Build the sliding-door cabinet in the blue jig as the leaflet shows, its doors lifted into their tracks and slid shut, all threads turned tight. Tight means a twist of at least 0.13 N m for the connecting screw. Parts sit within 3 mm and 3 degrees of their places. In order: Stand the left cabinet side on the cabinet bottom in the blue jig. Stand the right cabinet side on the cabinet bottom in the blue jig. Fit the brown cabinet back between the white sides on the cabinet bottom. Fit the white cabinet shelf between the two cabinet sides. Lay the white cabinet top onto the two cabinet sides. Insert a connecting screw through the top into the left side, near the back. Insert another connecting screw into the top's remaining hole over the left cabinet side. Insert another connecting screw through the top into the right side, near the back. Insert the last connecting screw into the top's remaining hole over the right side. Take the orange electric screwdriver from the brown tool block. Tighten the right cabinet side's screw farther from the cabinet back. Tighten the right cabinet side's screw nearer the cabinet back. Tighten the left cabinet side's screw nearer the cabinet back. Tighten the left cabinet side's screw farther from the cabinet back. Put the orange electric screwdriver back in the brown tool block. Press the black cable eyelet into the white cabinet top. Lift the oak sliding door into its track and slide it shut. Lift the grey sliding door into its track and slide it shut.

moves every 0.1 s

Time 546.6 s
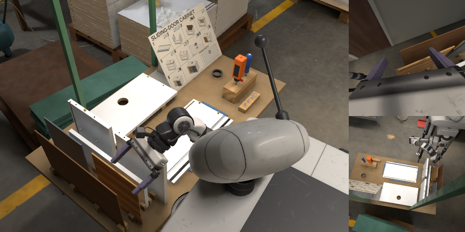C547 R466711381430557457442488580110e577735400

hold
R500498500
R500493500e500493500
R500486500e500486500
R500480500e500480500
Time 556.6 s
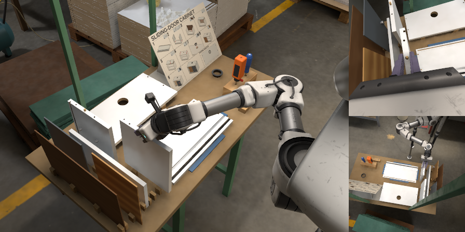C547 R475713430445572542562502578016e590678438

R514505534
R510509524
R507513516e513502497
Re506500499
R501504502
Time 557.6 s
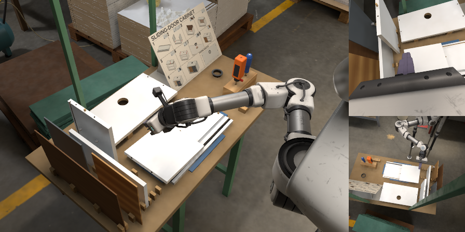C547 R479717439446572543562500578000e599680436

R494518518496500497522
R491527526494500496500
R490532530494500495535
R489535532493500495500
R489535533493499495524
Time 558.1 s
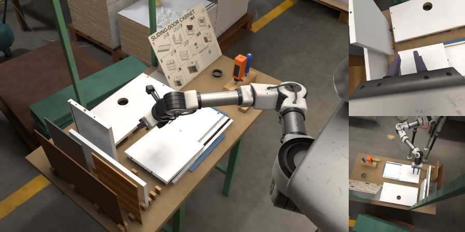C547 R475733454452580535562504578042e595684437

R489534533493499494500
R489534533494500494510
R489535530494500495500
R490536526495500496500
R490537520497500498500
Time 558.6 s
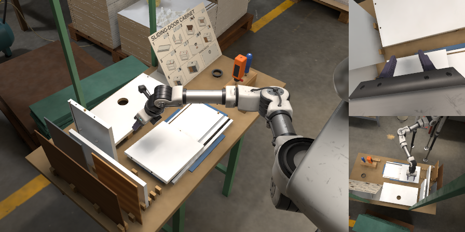C547 R469751469459588525562507578059e583689438

R491536514499500499500
R493532508
R494524505
R497513502
hold
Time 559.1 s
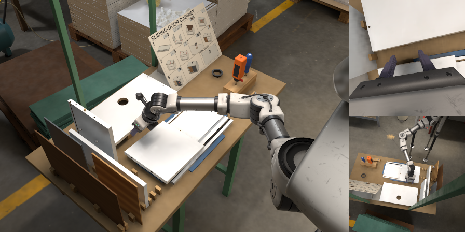C547 R466763473459588525562507578059e577696437

R500500500
hold
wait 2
R500509499
R500518499499501500500
R501523499
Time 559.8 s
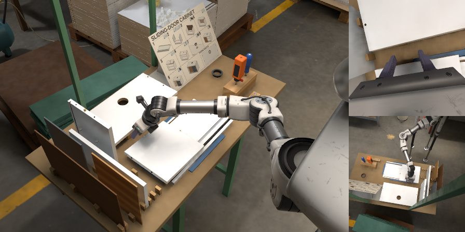C547 R466768472460588524563508577059e577698436

R501519499
R504512496
R506505494500499500500
R507501492500497500500
R506500489500496500500
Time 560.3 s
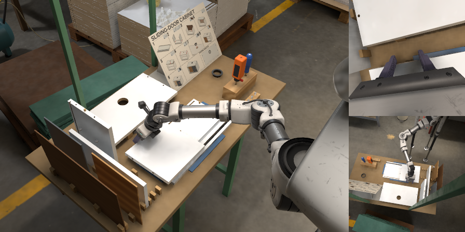C547 R468772469459588523561508579059e578701435

R507501488500496500500
R507501487500495500500
R507502486499495499500
R506502487499495499500
R506502487499495500500
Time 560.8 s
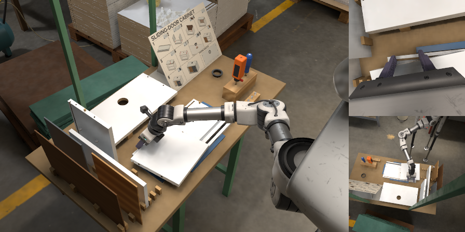C547 R471772463457588520554508584059e583701435

R505500489500496500500
R503500492500498500500
hold
hold
R499491501
R499480502
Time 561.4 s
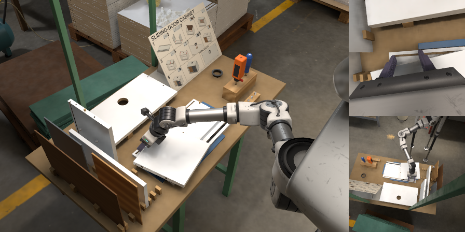C547 R472771461456588518552508585059e585700435

R502466503499500501500
R509462504498502503497
R519469510496505507500
R528482516493507512500
R533491520491509514500
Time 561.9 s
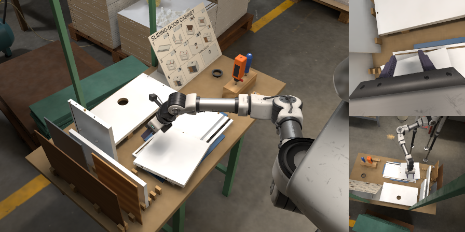C547 R479756464449585517555517582057e597696434

R534494521491509515492
R533494521491509514500
R533494521492509514497
R533494521492509514500
R534495522491509515496
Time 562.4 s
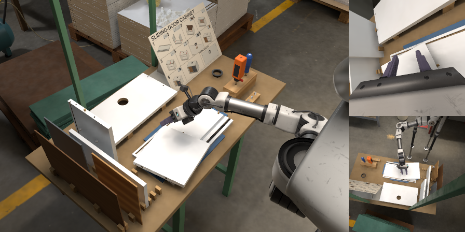C547 R496753475432571515560543568046e616706422

R533494522491509515500
R533494521491510514497
R533494521491510514500
R534494522492509514497
R534494522492509514500
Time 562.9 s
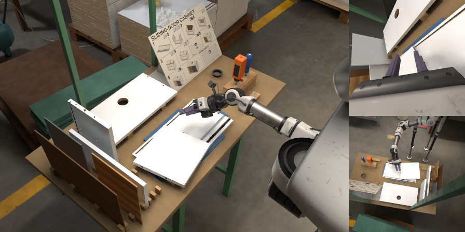C547 R514750486418554518555568549036e625717410

R534494522491509514496
R534494522491509515500
R534494522492509515497
R533494521492509514500
R531493520492509513500
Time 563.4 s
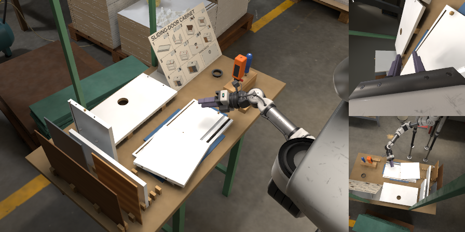C547 R532746497410534525541586530029e626726401

R526495517494507510500
R519496513495505508500
R510498507
hold
hold
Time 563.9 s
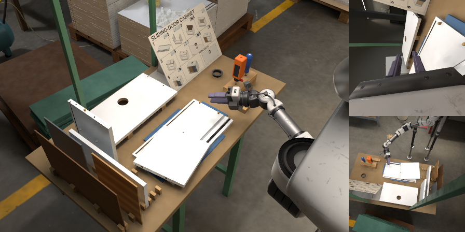C547 R540745502408526530533592521029e625728399

hold
B499501500
B497505500
B494510500
B491516500
B488521500
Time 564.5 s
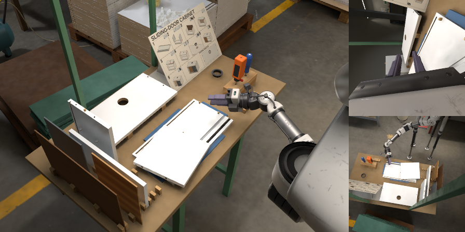C547 R539745498408526530533592521029e625728395

B486527500
B483531500
B481535500
B478538500
B477541500
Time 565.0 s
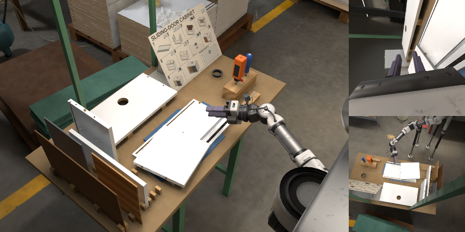C547 R536745480408526530533592521029e621728377

B476543500
B476544500
B475545500
B475545500
B475544500
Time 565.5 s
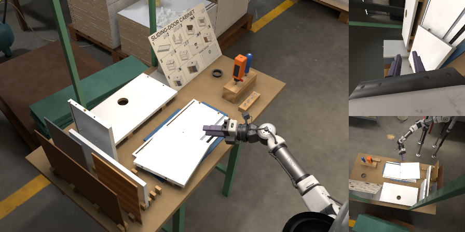C547 R531745454408526530533592521029e616728351

B476543499
B477541499
B479538500
B481534500
B483530500
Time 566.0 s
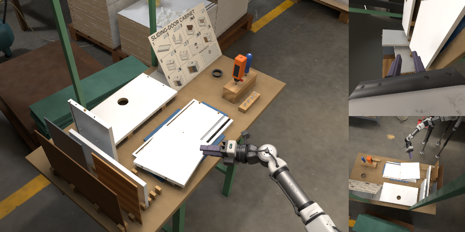C547 R527745431408526530533592521029e612728328

B486526500
B488521500
B491515500
B494510500
hold
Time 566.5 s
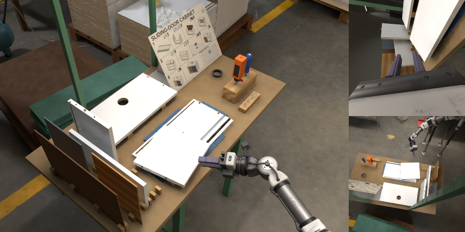C547 R525745420408526530533592521029e610728317

hold
hold
hold
hold
hold
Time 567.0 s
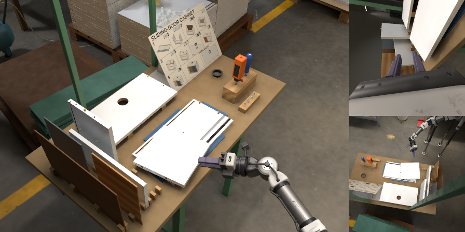C547 R525745420408526530533592521029e610728317

hold
R500505499498502503500
R501511498496504507500
R501517496494506510500
R501519496493507512500
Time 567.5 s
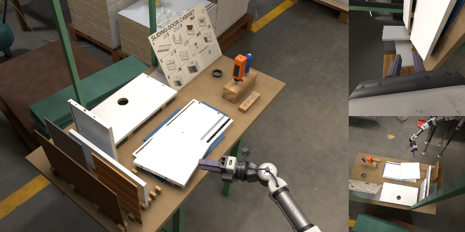C547 R525748419408520533526595515029e608733313

R501520496492508513500
R502521496492509513500
R502521496492508513500
R501521496492508512500
R500523497494506510500
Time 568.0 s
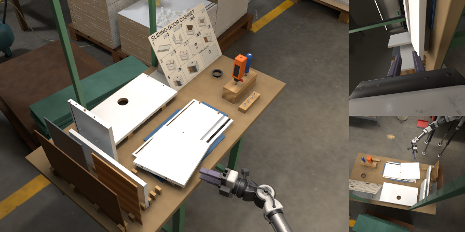C547 R526759417411504545504600499029e600745303

R499525498495505507500
R498524501497503504500
R497521502
R498513501
hold
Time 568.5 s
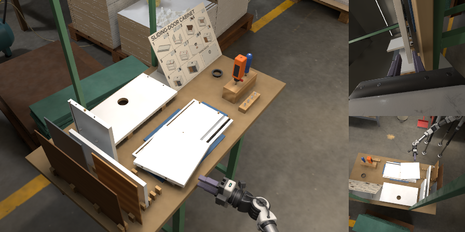C547 R525769417413500549497600495029e593749302

hold
hold
hold
R495500506500499500500
R491501511500499501500
R488501513499499501500
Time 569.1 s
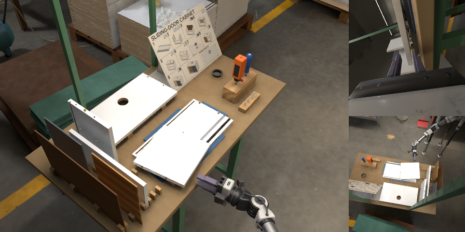C547 R524770419412500548497600495029e592748305

R489501512
R489500510
R489501507
R489500506
R489500506
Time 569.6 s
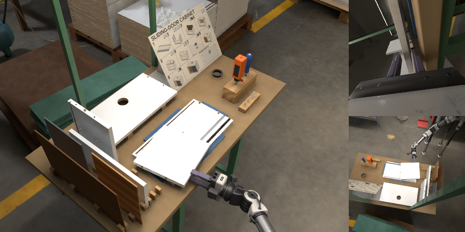C547 R518770424412500548496600494029e589746311

R488500506
R489500506
R489500506
R490500505
R494500503
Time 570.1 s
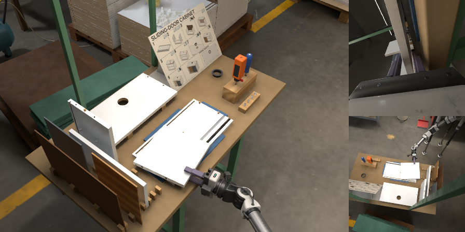C547 R512770427412500548496600494029e586744315

R498500501
hold
R500500500500499500471
hold
R500500500500500500500
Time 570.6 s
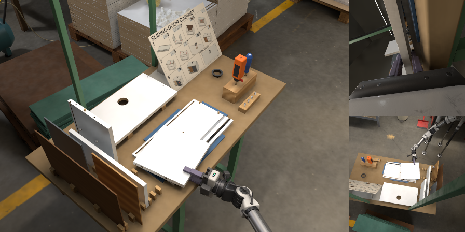C547 R512770427412500547496600494017e586744316

hold
hold
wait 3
R500493500502500499500
R500487499505500497500
R500483500508500495500
